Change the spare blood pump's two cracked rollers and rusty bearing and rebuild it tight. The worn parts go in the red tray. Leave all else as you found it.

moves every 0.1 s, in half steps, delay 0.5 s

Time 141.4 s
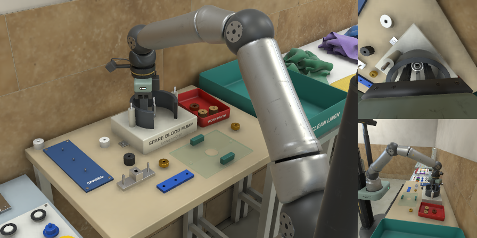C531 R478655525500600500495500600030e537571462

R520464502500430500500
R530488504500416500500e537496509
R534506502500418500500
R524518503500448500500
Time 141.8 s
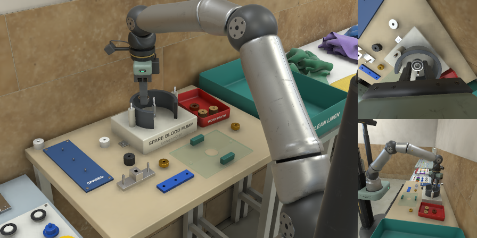C531 R478643525500600500495500600030e538568459

R508522500
R502518500
R502508500
hold
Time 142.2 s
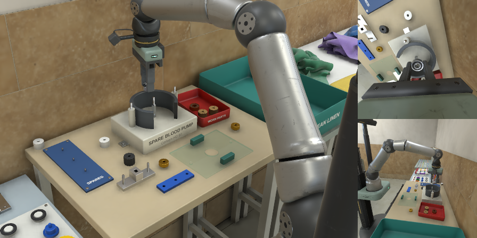C531 R483636525500600500446500584030e545566460

hold
hold
R500502500
R500506500
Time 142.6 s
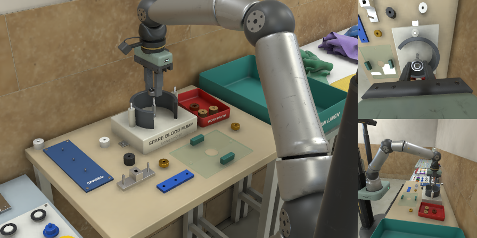C531 R485640526500600500434500575030e546567460

R500508500
R500510500
R500510500
R500510500
R500512500
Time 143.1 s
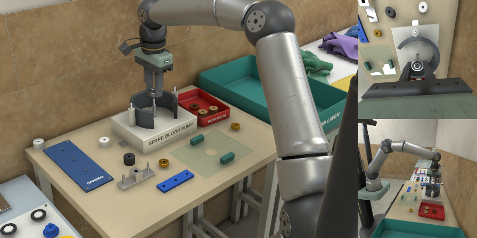C531 R485640526500600500434500575030e546567460

R500512500
R500512500
R500510500
R500510500
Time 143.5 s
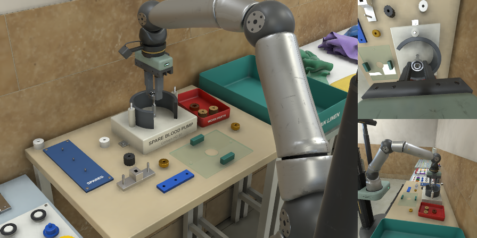C531 R485643526500600500434500575030e546567461

R500510500
R500512500
R500512500
R500510500
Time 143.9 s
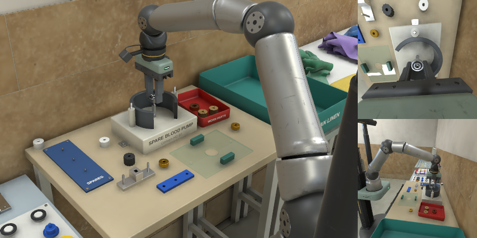C531 R485645526500600500434500575030e546567461

R500510500
R500512500
R500512500
R500510500
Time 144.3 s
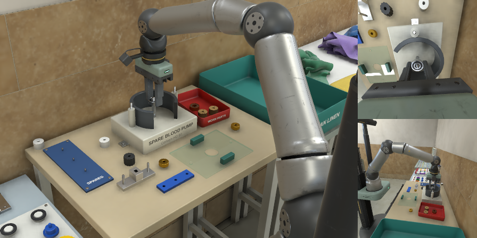C531 R485647526500600500434500575030e546568462

R500510500
R500510500
R500510500
R500510500
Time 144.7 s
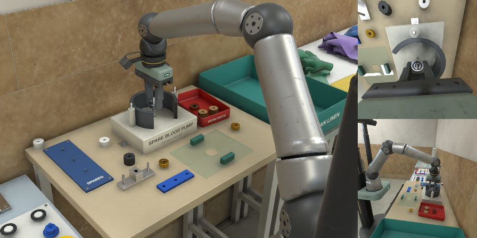C531 R485650526500600500434500575030e546569462

R500512500
R500512500
R500510500500510500500
R500510500500526500500
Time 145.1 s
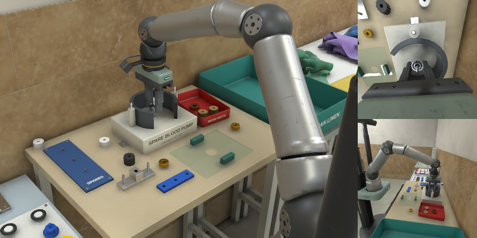C531 R485653525500600500434500575030e546569463

R500510500500534500500
R500510500500536500500
R500510500500536500500
R500510500500536500500
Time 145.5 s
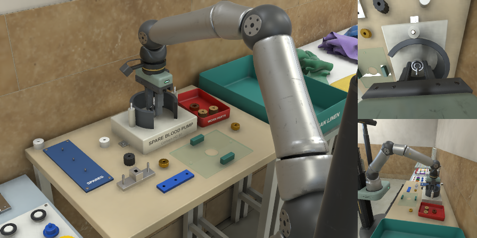C531 R485655526500600500436500577030e546570463

R500510500500536500500
R500510500500536500500
R500510500500524500500
R500510500500510500500
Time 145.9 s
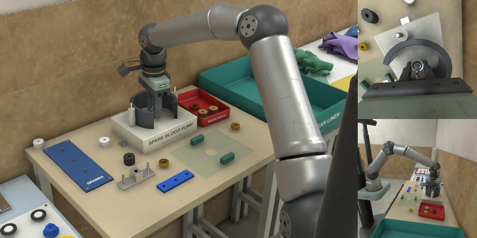C531 R485657526500600500460500591030e544570463

hold
hold
R500504500
R500500500500500500510
